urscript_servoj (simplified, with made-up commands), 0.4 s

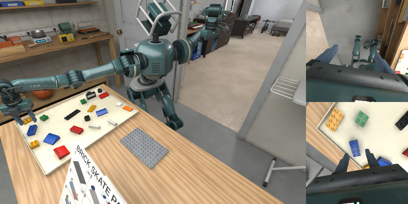R joints 139 100 -91 32 -136 107 116, 89 -819 77, -1 2 -100, 19 98 2, 50. L joints -18 135 62 111 -37 100 -122, 296 192 321, 0 0 -100, 0 -100 0, 110. Torso joints 267. Base. Camera 913 -559 626, -68 41 -60, 52 85 0
right: servoj([2.4255, 1.7482, -1.5825, 0.5629, -2.3775, 1.8729, 2.0253])
right: rq_move(140)
left: servoj([-0.3138, 2.3641, 1.0793, 1.9326, -0.6382, 1.7460, -2.1268])
left: rq_move(0)
set_torso([0.267])
set_base([0.000, 0.000, 0.0000])

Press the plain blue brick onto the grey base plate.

right: servoj([2.4337, 1.7636, -1.6644, 0.5468, -2.3133, 1.8094, 2.0318])
set_base([0.000, 0.000, 0.0001])
